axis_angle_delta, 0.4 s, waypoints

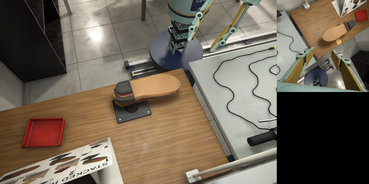R 628 -312 1087, 4 -27 -96, -61 -77 19, 74. Camera 1012 -660 1555, -46 14 -88, 28 96 1

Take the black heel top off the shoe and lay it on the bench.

position: 1.6 -12.6 -0.8; rotation: -0.37 -0.31 -0.87 26.3
